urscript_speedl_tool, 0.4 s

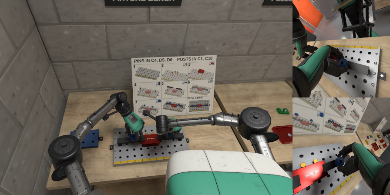R 144 794 529, 0 100 0, 65 0 76, 26, tips 8 25 124, 25 64 125, 6 67 125, -10 42 56, -22 41 51. L -32 796 507, 1 100 2, -76 -1 64, 25, tips 22 -26 124, 24 -68 125, 4 -65 124, -10 -42 56, -22 -42 51. Base. Camera 888, 3 71 70, 100 -4 0

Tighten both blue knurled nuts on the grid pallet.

speedl(in_tool([0.000, -0.001, 0.001, 0.00, 0.00, 0.70]), a=5) # right
rq_move(227) # right
set_thumb([0.007, 0.000, -0.002]) # right
set_index([0.000, 0.000, 0.000]) # right
set_middle([0.000, 0.000, 0.000]) # right
set_ring([0.001, 0.002, -0.003]) # right
set_little([0.000, 0.000, 0.000]) # right
speedl(in_tool([-0.001, 0.000, 0.000, 0.01, 0.00, 0.70]), a=5) # left
rq_move(228) # left
set_thumb([-0.009, 0.001, 0.001]) # left
set_index([0.000, 0.000, 0.000]) # left
set_middle([0.000, 0.000, 0.000]) # left
set_ring([0.001, -0.003, -0.001]) # left
set_little([0.000, 0.000, 0.000]) # left
set_base([0.000, 0.000, 0.000])
